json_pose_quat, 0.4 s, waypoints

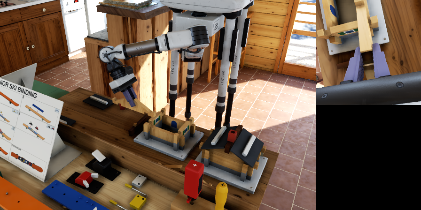R 724 -51 147, 3 53 -85, 100 -6 0, 16. Base. Camera 1568 524 750, -75 -41 -52, -48 88 0
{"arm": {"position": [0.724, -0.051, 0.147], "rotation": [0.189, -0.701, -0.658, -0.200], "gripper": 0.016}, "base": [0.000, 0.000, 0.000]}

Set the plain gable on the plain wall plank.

{"arm": {"position": [0.734, 0.071, 0.144], "rotation": [0.189, -0.698, -0.661, -0.200], "gripper": 0.000}}
